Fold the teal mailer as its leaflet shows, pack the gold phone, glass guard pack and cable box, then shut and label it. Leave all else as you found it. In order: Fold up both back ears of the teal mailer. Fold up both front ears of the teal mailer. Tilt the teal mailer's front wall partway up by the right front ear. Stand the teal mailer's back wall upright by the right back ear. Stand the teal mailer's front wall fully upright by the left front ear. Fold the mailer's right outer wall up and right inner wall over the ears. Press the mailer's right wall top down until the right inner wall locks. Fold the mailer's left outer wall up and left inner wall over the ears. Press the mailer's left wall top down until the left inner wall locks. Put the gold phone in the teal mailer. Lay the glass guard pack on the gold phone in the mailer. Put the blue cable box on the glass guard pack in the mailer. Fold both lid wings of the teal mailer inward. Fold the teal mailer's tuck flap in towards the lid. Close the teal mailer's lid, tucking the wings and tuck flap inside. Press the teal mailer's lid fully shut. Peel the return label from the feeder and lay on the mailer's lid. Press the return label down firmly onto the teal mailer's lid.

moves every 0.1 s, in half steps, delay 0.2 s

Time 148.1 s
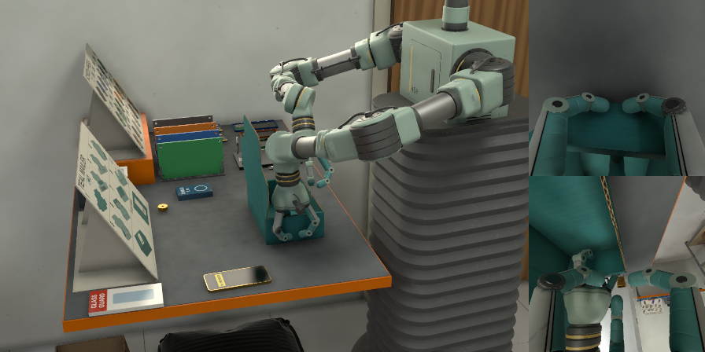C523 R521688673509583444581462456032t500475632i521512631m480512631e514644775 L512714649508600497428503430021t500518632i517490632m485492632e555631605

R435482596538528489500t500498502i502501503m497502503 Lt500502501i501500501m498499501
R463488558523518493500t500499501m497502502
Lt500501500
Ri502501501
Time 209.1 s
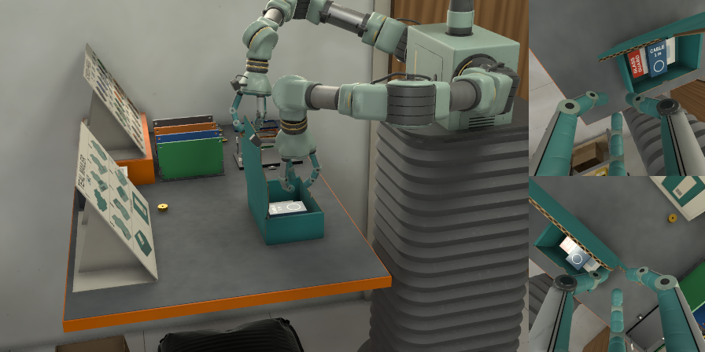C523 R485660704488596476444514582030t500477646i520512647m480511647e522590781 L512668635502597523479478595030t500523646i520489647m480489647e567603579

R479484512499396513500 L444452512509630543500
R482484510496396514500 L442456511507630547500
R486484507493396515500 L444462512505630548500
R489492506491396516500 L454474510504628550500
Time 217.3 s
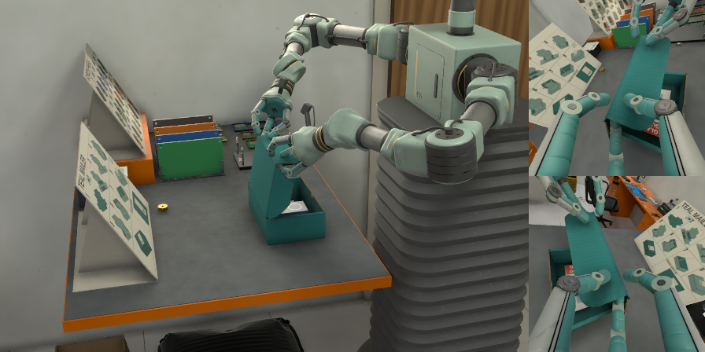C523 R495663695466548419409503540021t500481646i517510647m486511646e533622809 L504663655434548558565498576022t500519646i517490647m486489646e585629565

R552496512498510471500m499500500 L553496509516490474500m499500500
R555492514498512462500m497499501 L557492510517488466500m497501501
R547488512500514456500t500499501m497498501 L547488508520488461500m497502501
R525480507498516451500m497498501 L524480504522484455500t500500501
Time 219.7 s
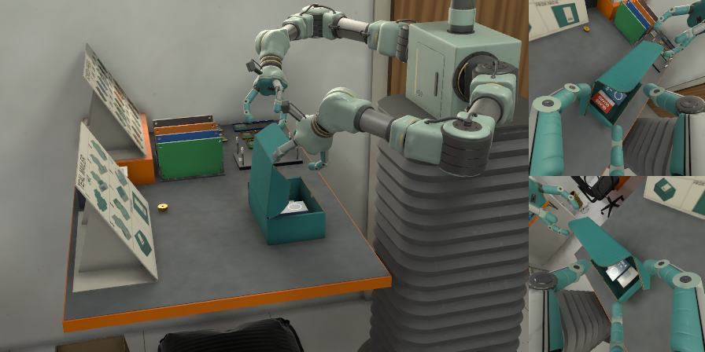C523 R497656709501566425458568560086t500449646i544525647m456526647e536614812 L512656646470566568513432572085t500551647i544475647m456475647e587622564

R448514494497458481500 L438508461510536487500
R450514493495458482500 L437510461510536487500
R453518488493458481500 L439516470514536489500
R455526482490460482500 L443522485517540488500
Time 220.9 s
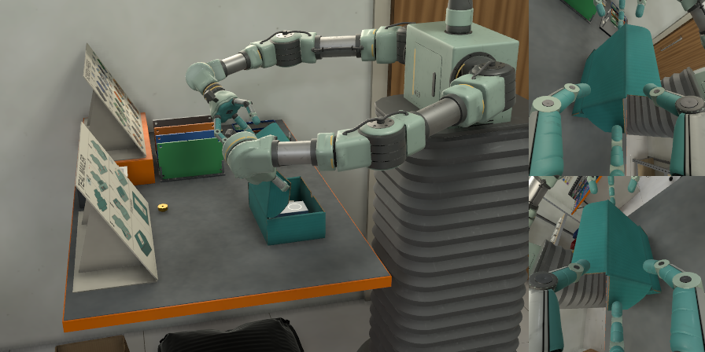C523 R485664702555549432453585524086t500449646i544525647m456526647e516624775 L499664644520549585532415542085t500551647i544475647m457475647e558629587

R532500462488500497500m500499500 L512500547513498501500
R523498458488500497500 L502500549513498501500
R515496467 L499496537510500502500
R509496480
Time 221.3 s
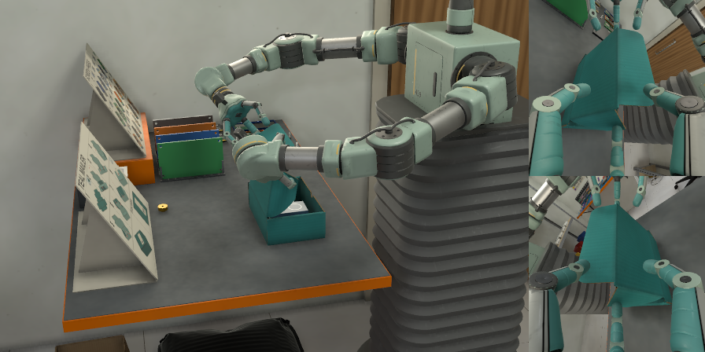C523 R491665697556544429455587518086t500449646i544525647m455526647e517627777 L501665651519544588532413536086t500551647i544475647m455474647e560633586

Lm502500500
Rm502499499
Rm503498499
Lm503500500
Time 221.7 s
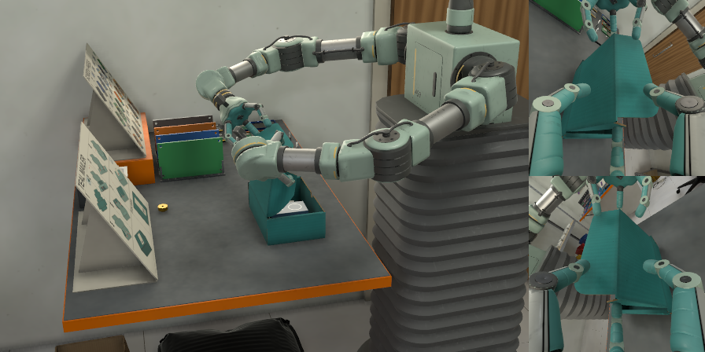C523 R491664695556542429455588517087t500449646i544525647m454526646e517628776 L501664653519542589533412534086t500551647i544475647m454474647e559634587

R515500500496492505500t500503500i497498499m504498500 L513502506500508504500t500498500i497502500m504502500
R538508504494474513500t500507500i492495499m509495500e495494482 L534508513498528514500t500493499i492505499m508505499
R560516507488458523500m508495500 L555516520499544526500
R569524511482448531500t500507499i493496499m509495500 L567522521503554537500t500493499i492504499m508505499
R572528515475448537500t500500501i502501501m501499501 L571528519506552545500t500500501i502499501m501501501
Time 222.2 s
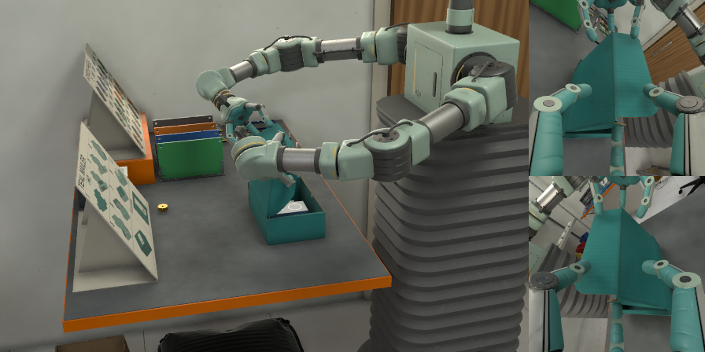C523 R494665695560543432451586512077t500453646i539523646m458525646e516628776 L504665654525543587539414532077t500547646i539478646m458476646e558633588

R572534521471454544500t500499500 L573534513507546552500i503498501m501500501
R569538522473466549500t500499501i502501501m501499501 L573538509504534554500t500501501i502499500m502501501
R564540522483482552500t500501500 L569542507494518552500
R555534520494498548500m502499500 L557536506487502544500t500499500i499501500
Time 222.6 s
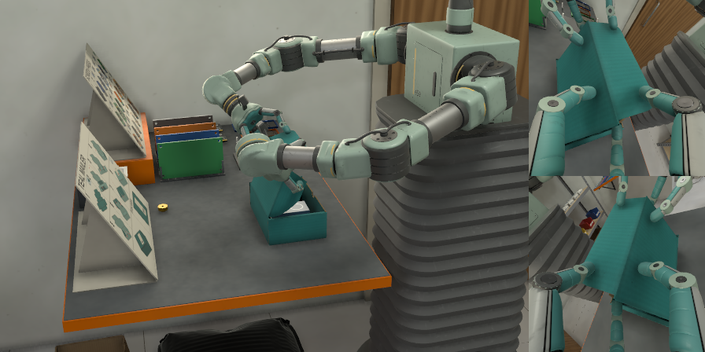C523 R505671698567549444434573485074t500455647i539522647m460523647e518629780 L515671656536549579566427515074t500545647i538478647m460477646e561635585

R541522516505512537500t500506499i493496499m507496499 L543522502481490533500t500495499i493504499m507503499
R527516512510524535500i492495499m508496499 L530516501476476529500t500494499i491505499m508504499e546486455
R517518506510536546500t500506499i491495499m508496499 L519516502469464539500t500494499e555482450
R513522499508546561500t500506499i492496499m507496499 L511522505465454552500t500495499i493504499m506503499
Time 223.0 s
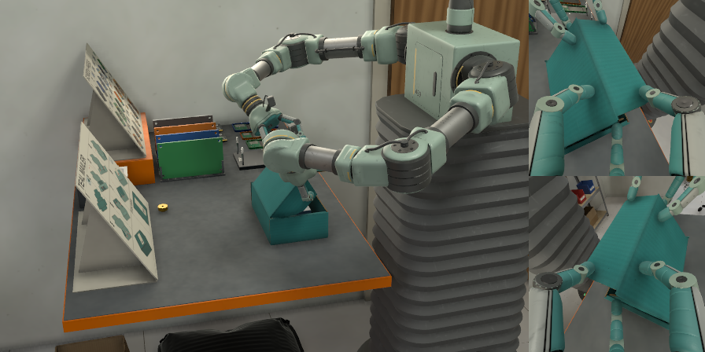C523 R513677701554563443418554482069t500458646i537521647m463521647e523628793 L523677657524563574582446518070t500543647i537479646m462479646e571636576

R510522498497542560500m504498499e540484566 L507522508477458556500t500495499i494503499m506503499
R504522495484528550500t500504500i497500500m502499500 L502524505494472552500t500496500i497501500m503501500
R497528497472512533500 L497528501512488542500m501500500
R490532498466502522500m499501501 L491532496522498534500t500500501i500499501
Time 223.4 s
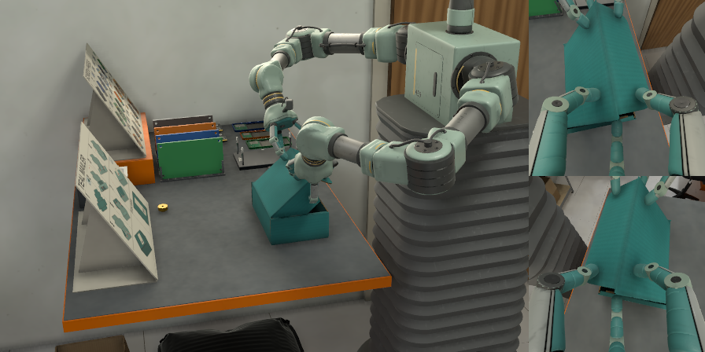C523 R514681701518576437404526503054t500463646i530517646m470517645e530626804 L524681657490576564586474545056t500537645i530484645m468483646e581635569

R488534501461498513500 L490534493530502527500m500499500
R489534504460500506500t500500501i501500500 L493534492534500522500
R495528502472510505500 L495528496524492515500i501499500m499499501
R499518497493520506500 L499518502505480509500
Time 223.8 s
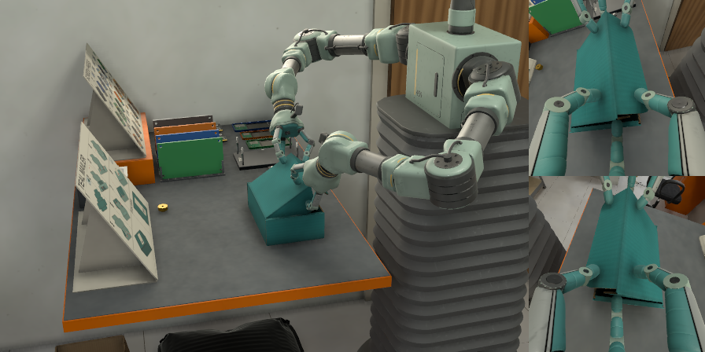C523 R512686701508564424401514502055t500464646i529517646m469518646e536635810 L522686657475565572589485544057t500538647i530483646m468482646e589643566

R501508492510528507500t500501499m499500500 L499508508488472501500
R504502486519532506500 L499502513481468498500t500500499
R505502485522534505500i501501500 L497502516478466495500m499501500
R501500483526536501500 L493502515475464491500i501500500m498501500
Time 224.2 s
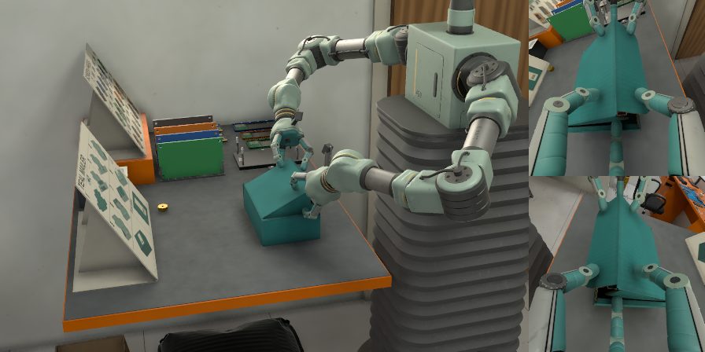C523 R511689701498561421401511511056t500463646i530517646m469519646e537635811 L521689657464561571584488553058t500538647i531482646m468480646e591645566

R494502480535540490500e453486444 L486502516471462476500e429484536
R489500480538538484500 L483500512472462470500t500500501
R490500484530528487500 L487500509478472475500
R495500491517516492500 L494500504i500499500
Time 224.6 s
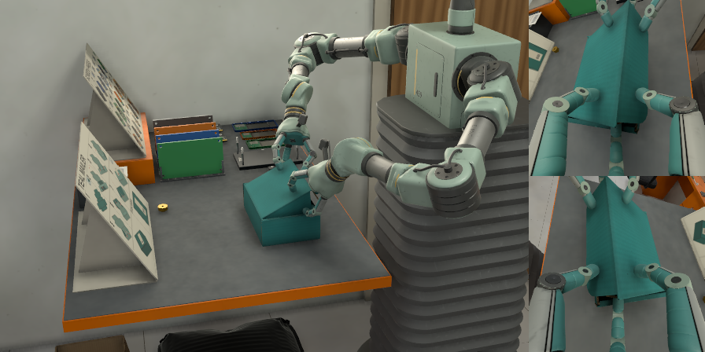C523 R511690699485573433406509531058t500463646i531518646m469521646e531632804 L520690658458573554572491569060t500539646i532482646m467480646e583643570

hold
hold
hold
R501500498
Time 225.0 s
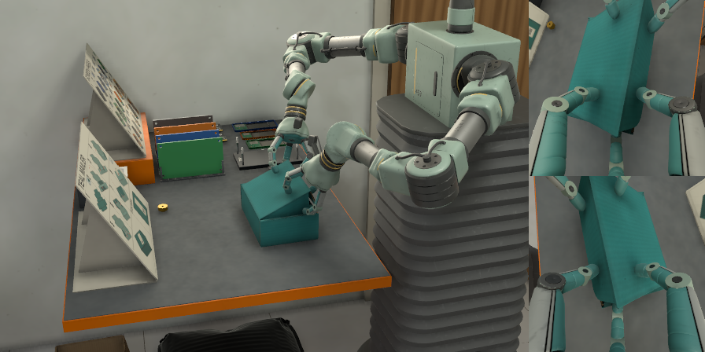C523 R510690698483580442409510541060t500463646i533518646m467521647e528631800 L519690659460580544564490576062t500540647i533482646m466479646e578641572

hold
R495500498505502489500 L496500500502496490500
R481502494510506467500 L484502497503490469500
R473502492513506456500 L477502496505486459500
R477500492 L481500498505488465500
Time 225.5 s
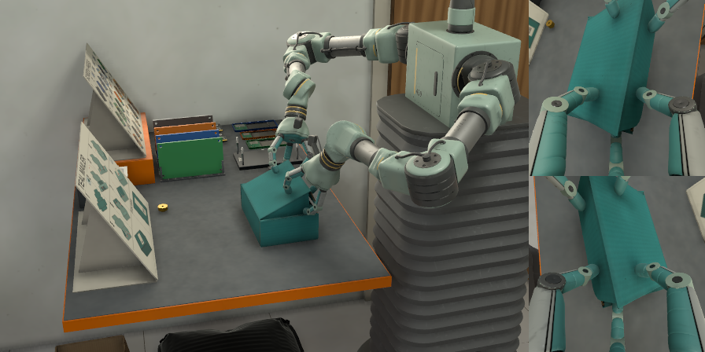C523 R510690698483580442409511541060t500463646i533518646m467521647e528631800 L519690659460580544564490576062t500540647i533482646m466479646e578641572

hold
R499500497504502491500
hold
R503500499502502496500
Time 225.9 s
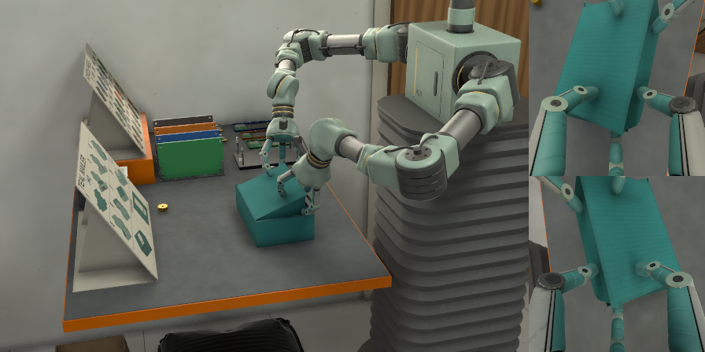C523 R506690697497585447414525544062t500462646i534517646m466521647e524627795 L516691658473585544557477579064t500541647i534482646m465478646e573639575

hold
hold
R497496497508478493500t500501500i498500500m501498500 L498496499498520490500
R494490493514454489500i499500500m501499500 L496490498497540481500t500499500i499500500m500501500
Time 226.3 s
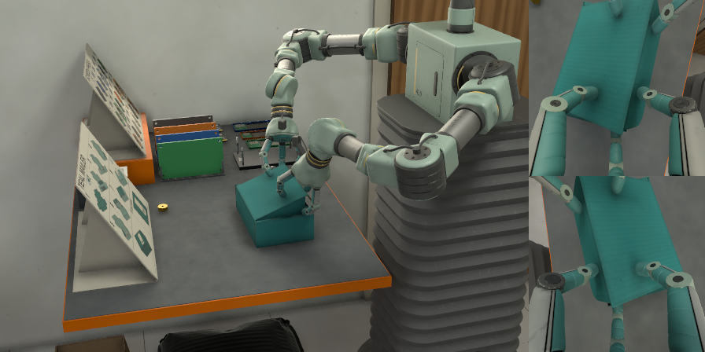C523 R507690697498585447414526544062t500462646i534518646m466522647e524627795 L516691658473586544556476579065t500541647i534481646m465478646e573639575

R499482488512432492500t500499500i501500500m500501500 L498480504498562486500t500501500i501500500m500499500
R506472487504424500500t500498500i502500500m499501500 L502472510500574496500t500502500i503500500m500498500
R508462493494430499500t500497500i504501500m499502500 L505462509505570502500t500504500i504499500m499498500
R507454499488442497500t500496500i504502500m499502500 L505454504512556503500t500505500i504498500m499498500
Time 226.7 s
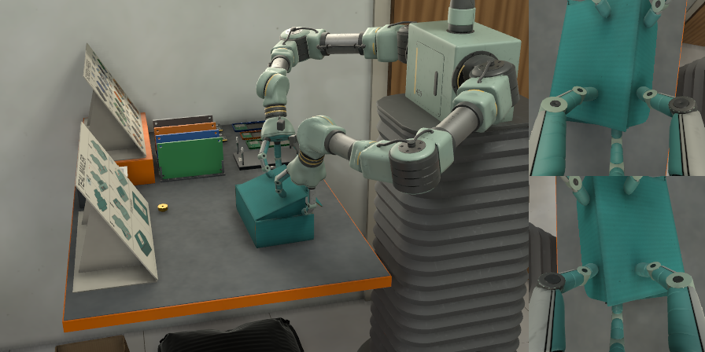C523 R506689696513588454407527524065t500461646i534518646m463522647e520624788 L516689658490588547571473565067t500541647i535481646m462478647e568634578

R499450502489460491500t500495500i504503500m499502499 L501450498514538498500i504497500m499499500
R494454504488478488500i503503500m499502499 L494454493518522495500
R492476512474504495500i502503500 L498478484527496508500
R496502524454526504500m501500500 L507504475539472524500
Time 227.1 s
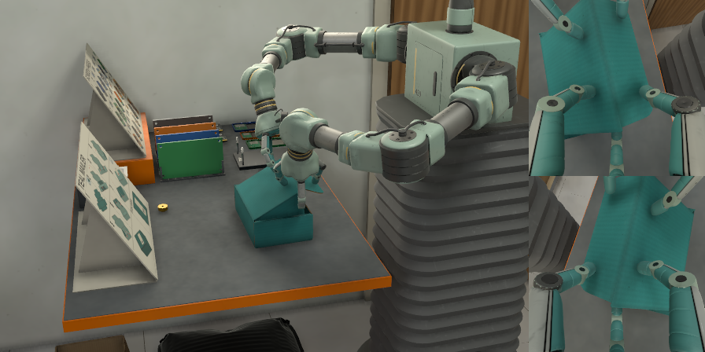C523 R507684696528585456404528495073t500456646i538520646m460524647e519622786 L517684659503585552586471542076t500546647i539479646m459476647e566631579

R497520531436530506500 L513524471552468536500
R497526531428522505500m501499500 L513528471559478540500
R494532524431514506500m501499500 L508532477556486541500m501501499
R491538516441512509500 L499536482547488537500m501501499
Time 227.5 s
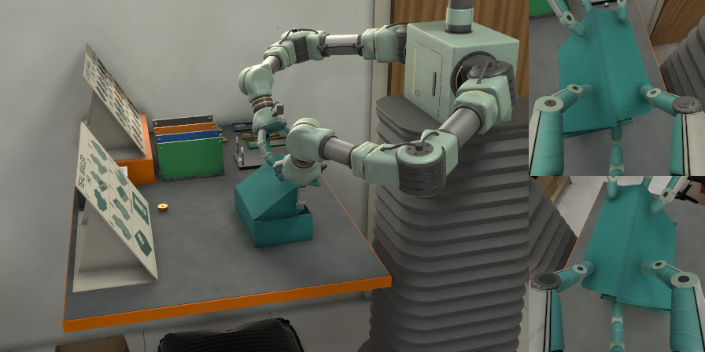C523 R506682698525574437404528495077t500454646i540523646m459524646e525629796 L516682656492574567586471542077t500546647i540478646m459476647e577638572

R491530509462510507500 L496530489531490525500t500499499m501501500
hold
Rm499501501
Lm498497501
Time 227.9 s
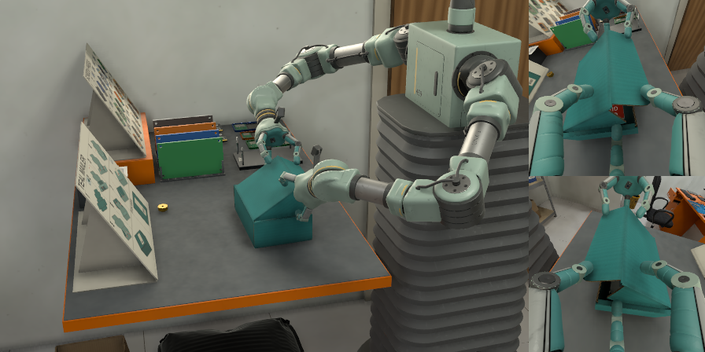C523 R504687700517548414403522494075t500453647i540523646m462521646e537646807 L516687653473548583588478542075t500547647i540478646m462479646e593653568

Rm496503501 Lm497496501
R502502496m496504501
R502502495502502501500m495505501 L499502506497498501500m496495502
R504504491513510506500t500502500m494506501e487472499 L500504511487490501500t500498500m495494502
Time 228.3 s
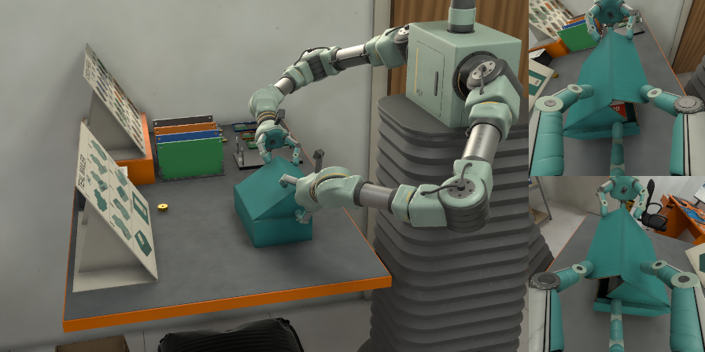C523 R504687701516547413403522494074t500453647i540523646m463520646e537646807 L516687653472547583588478542074t500546646i540478646m463480646e594654568

R505506485524518511500m494506502e482452501 L497506516477480498500m494493502
R506506481530526516500m492507502e475432497 L497506521468474499500
R505506480530530516500m491508502e472432490 L495506522468470499500m492492501
R504506482522534514500m490509502e480454491 L494506519475466502500m491491501
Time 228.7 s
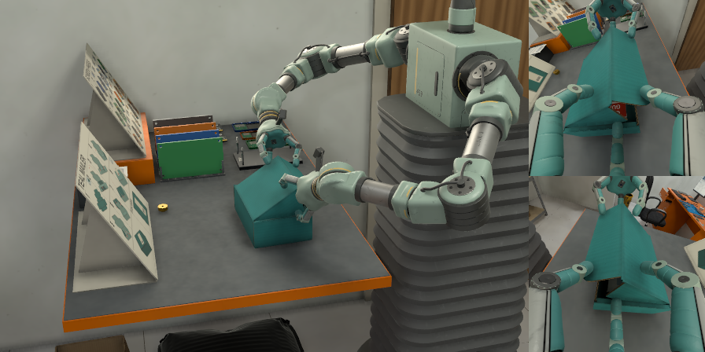C523 R504688700510552415402520500073t500454647i540523646m464520646e536642807 L516688653468552579586481548072t500546646i540478646m464480646e593651568

R503506484514536513500m489509501 L493506516480464504500m490492501
R502506486510536511500m488509501 L492506512486462507500t500500501m490492501
R500506485511540509500m487508501e498536486 L491506511484460502500m489494501
R495506482517544506500m486507501e488544468 L486508511481456498500t500501500m488494501
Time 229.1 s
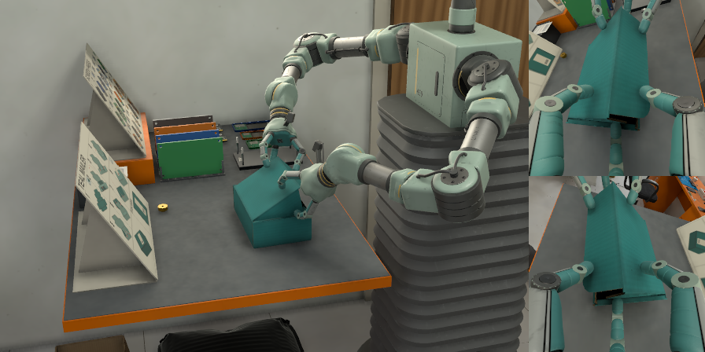C523 R504689698489564424403509522073t500454647i540523646m465522646e533634807 L515689656453564561574491566073t500545646i540478646m464477646e589648568

R489508482524546500500m486505501 L482508511479454488500m488496501
R482508481529544493500 L478508510478456481500m487496501
R484508486523534493500m485504501 L481508507484466482500m487497501
Rm484504501 L488506503491480487500
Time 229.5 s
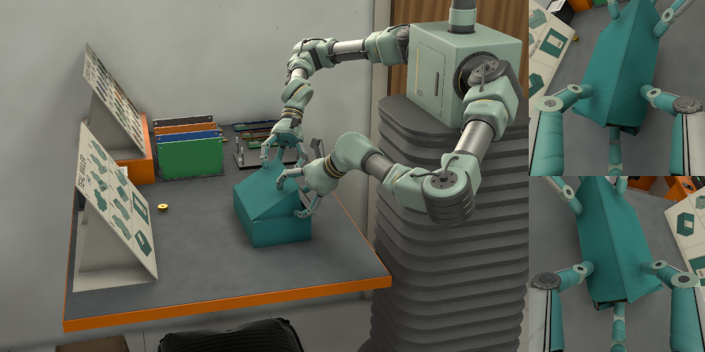C523 R504689696473570434409503541075t500455647i540523646m464526646e532638803 L514689657444570544560498580075t500546647i540478646m463474646e585651572

Rm484503501 Lm487498501
L498506499m487499501
Rt500500501m484503501 Lm487499501
Rm483503501 Lm486499501
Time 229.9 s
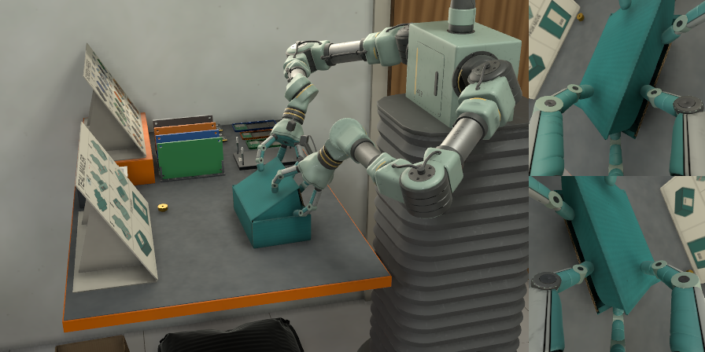C523 R502690695467577445415501553074t500455646i540523646m462524646e527638797 L511690657444577531548499588076t500546646i540478646m462475646e576649577

R499508497509500500500t500502500i497499501m496498501 L499508502494500495500t500497500i497501500m498503501
R501514492528496502500t500507499i492496499m506494499 L499514506474504489500t500494499i492504499m506506499
R502518490543490502500m506494499 L499518508462512483500t500493499i492504499m506506499
R503518493545482503500t500507499i493496499m506494499 L501516507458520481500t500493499i493504499m505506499
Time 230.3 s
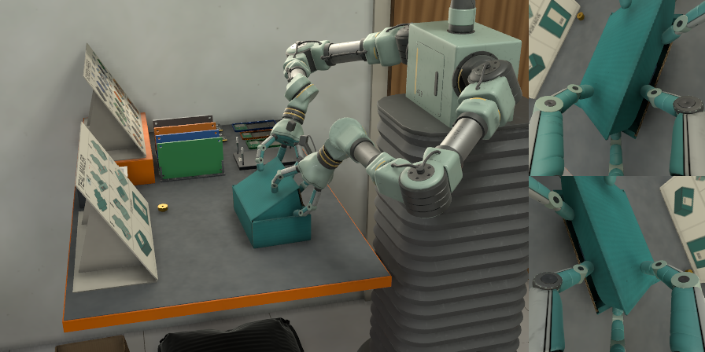C523 R502690695466577446415500553074t500455647i540523646m463524647e527637796 L511690657445578530548500588075t500546646i540478646m462476646e576649577

R504512500541476501500t500504499i498498500m502497500 L504512502464526482500t500497500i498502500m502503500
R505510509533470495500t500499500i502500501m498501501 L509510495474530480500t500501500i502500501m499498501
R505508513526470490500i503500501m497503501 L513508491481530478500i503500501
R507510514520480485500t500498501i503500501m495504501 L516508490490520478500t500503500i503500501m495496501
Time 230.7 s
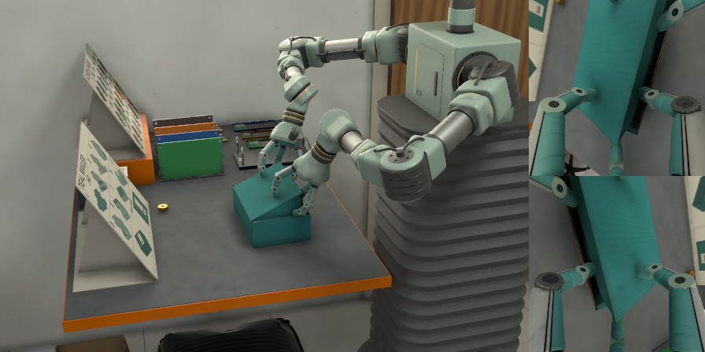C523 R502693695470588463410487542063t500458646i533522645m469520646e520629785 L512693657456588517558513580064t500542646i533479645m468480646e565640583

R509512513511490485500t500501500i501498500m495503501 L517512492497510481500t500500501i501502500m495498501
R512518512t500499500i502499500m493503501 L517518497499504487500t500502500i501501500m493498501
R514524513503500493500t500495499i506501500m485505501 L517524497t500505500i505499500m486495502
R514528513t500491500i510503500m477508502 L519528497t500508500i509496500m478492502
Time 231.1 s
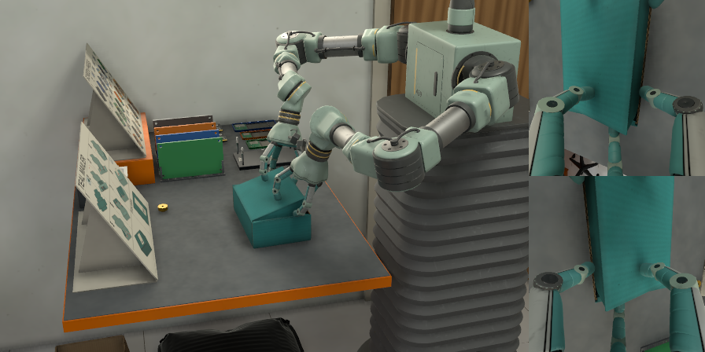C523 R503694696480593469405490530066t500456647i537524646m473522644e519626784 L514694656467593517568511572067t500545647i538477646m472477645e564637583

R515532511i510503500m472509503 L517532497i510496500m473492502
R510534511i508503500m466509503 L513536495500498496500i508497500m467493503
R507538510i505502500m461508503 L509538495m462494503
R505540509m455507503 L509542495m457494503
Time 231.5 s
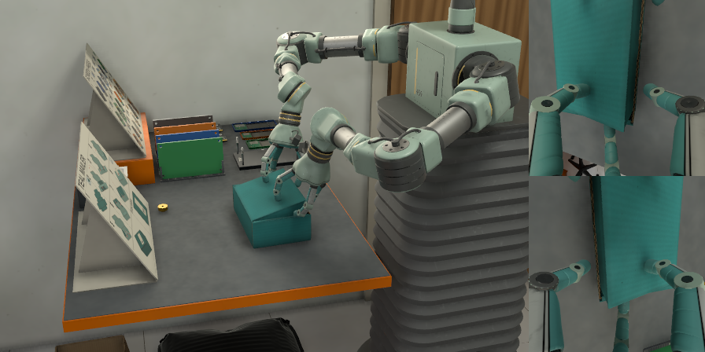C523 R505695697480593469405490529078t500448647i547527646m478528641e519627784 L516695656468593517569511571079t500552647i547473646m477471642e564638583

R503542508i501500501m450508503 L507544494i500501500m452494502
Ri500499501m445508502 Li499501500m447494501
Ri498499501m443507500 Li498502500m443494500
Ri497498500m440507499 Li498502500m441494499
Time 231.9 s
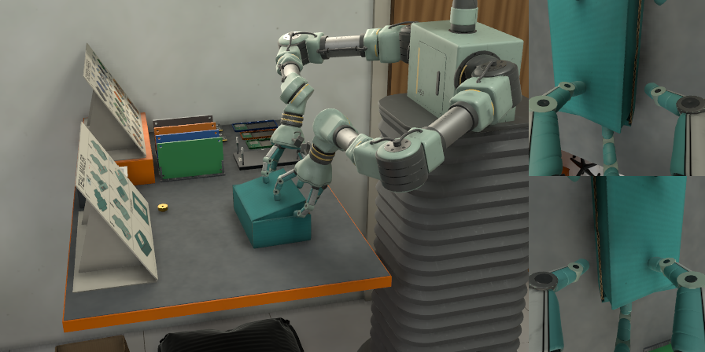C523 R505696697479593469405488529082t500447647i550528646m479529640e519628784 L516696656466593516569513571082t500553647i550472646m479470640e564639583

Ri497498500m438507497 Li497502500m439495498
Ri497498500m436506496 Li497502500m437495497
R503542512i497498500m435506495 Li497502500m436496495
Rm434506494 Li497503501m434496494
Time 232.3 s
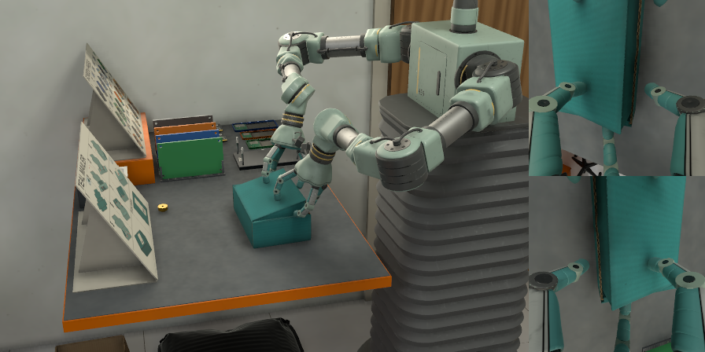C523 R505696697478593469405487528081t500447647i548528647m477529641e519628783 L516696657466593515569514571081t500553647i548472646m477470641e564638584

Ri498498500m433505493 Lm433496493
Ri498498500m433504492 Lm432497493
R502536514i498498500m432503492 L509534489m432498492
R500514515m431501492 L506514487m432499492
R494496517i498498500m431500491 L502496486m431501491
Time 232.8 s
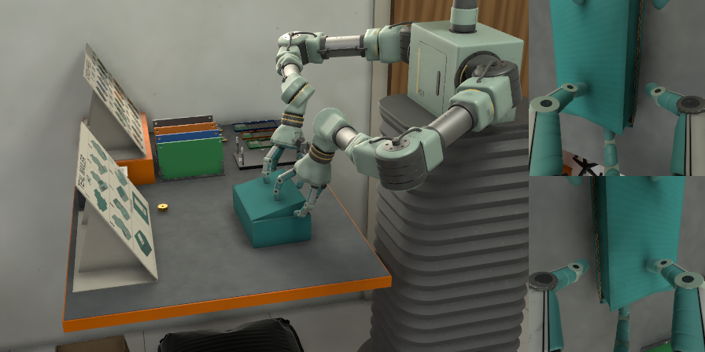C523 R505696696478593469405486528080t500447647i546527647m475529640e519627783 L515696657465592516569514571080t500553647i546473647m475471641e563638584

R492484518i499499500 L496482485i498502500m454503493
R487460505i501501500m503497501 L490458493m521503506
Rm534496510 L499464497i500499500m537503511
R504480502m537496510 Lm533502508
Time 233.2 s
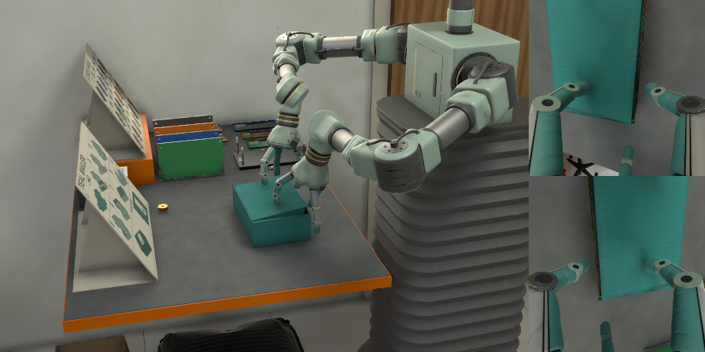C523 R503694698482594470405491530114t500447647i545525647m413527636e519626785 L514695655470594517569509572110t500553647i545475647m418474639e564636582

Rm524498505 Lm519500503
Rm513503502 Lm510498501
hold
hold
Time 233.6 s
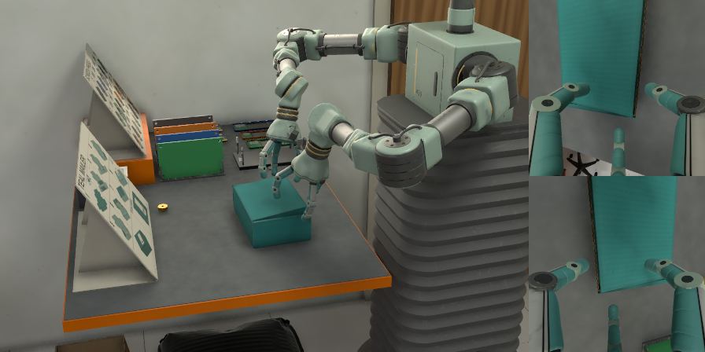C523 R504692699482594470405492530092t500447647i546526647m449524646e519625785 L515692654470594517569509572091t500553647i545474647m451475647e564635582

hold
R510512502m501500500 L512512503
R516528503 L518526504
R518536504 L518536504
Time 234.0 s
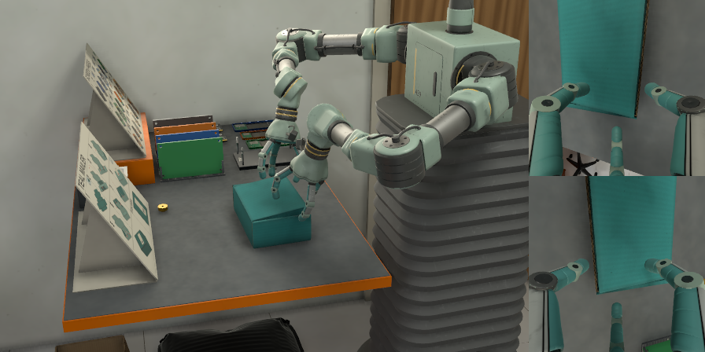C523 R503692698482594470405492530090t500447647i546526647m453527647e519625785 L515692655470594517569509572090t500553647i545474647m454473647e564635582

R515536505 L514536502
R510528502 L510530502
R508522501 L506522501
R506518501 L506518501i500499500
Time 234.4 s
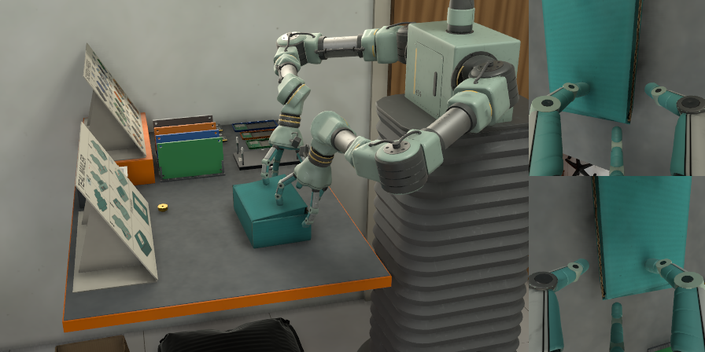C523 R505698699482594470405491530090t500447647i546527647m454527647e520628785 L517698655470594517569509572090t500553647i546474647m454473647e566639582

R504514500 L504516500
R502510501i499499500
hold
hold
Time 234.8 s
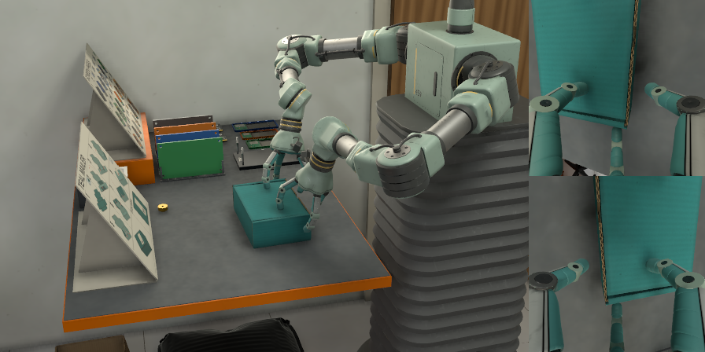C523 R506701699482594470405491530091t500447647i547527646m454527647e520630785 L517701655469594517569509572091t500553647i547473647m454473647e566641582

Li498501500
Ri498498501 L500502500
Li497501500
hold
Li497501500
R502486501i498498500 L503486499
R502456505 L504456495
R501420507t500508500i492496500m507496500 L512434488t500492500i492504500m507504500
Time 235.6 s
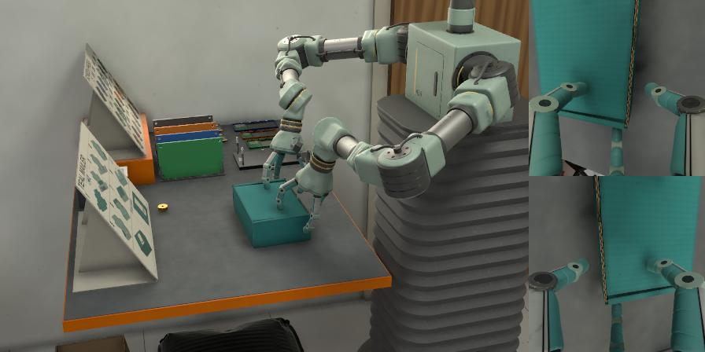C523 R506701699481593469405491530091t500447647i547527647m454527647e520630786 L517701655469593517569510572091t500553647i547473646m454473647e566641582

R502392505t500512500i489494500m510494500 L530430478t500488500i489506500m510506500
R503402503t500512500i489494500m510494500 L538448478t500488500i489506500m510506500
R504434502t500512500i490494500m510494500 L532470483t500488500i490506500m510506500
Rt500513500i489494500m511494500 Lt500488500i490506500m511506500
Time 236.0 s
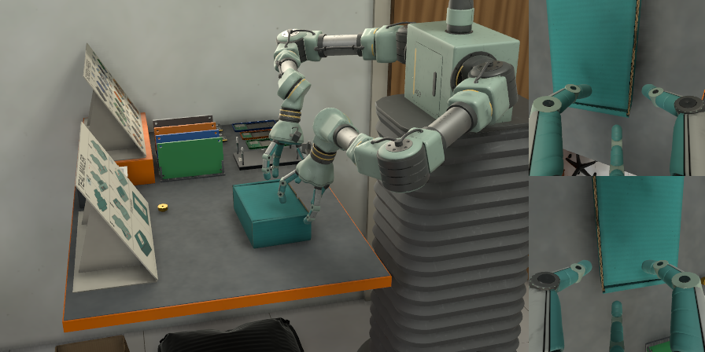C523 R505689700482594470405491530073t500456647i538522647m461523647e520621787 L519692653470594517569509572073t500544647i538478646m461477647e568634578

Rt500513500i489494500m511494500 Lt500498500i499501500m502501500
Rt500512500i489494500m511494500 Lt500490497i488507496m513507496
Rt500506500i495497500m505497500 Lt500496500i497502500m504502500
Rt500504500i496497500m505497500 Lt500491498i490506497m511506497
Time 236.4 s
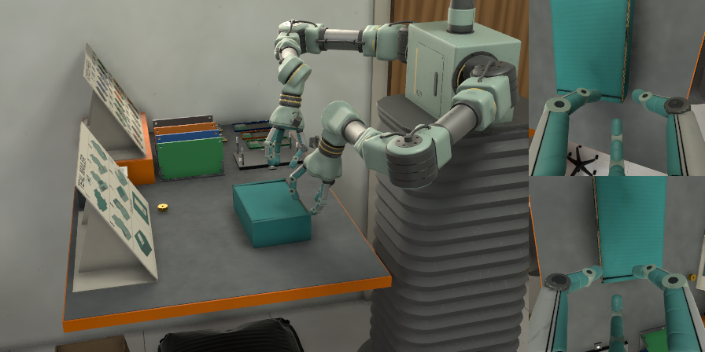C523 R506683700482594470405491530047t500470647i527516647m471517647e520619787 L522690651470594517569509572052t500533647i529483646m470482647e569633577

Rt500504498i496497498m504497498 Lt500481493i478513490m523514489
Rt500501500i498499500m503498500 Lt500495499i494504499m507504498 B500496505
Lt500508503i508495504m492495504 B499486518
Lt500513505 B498473536
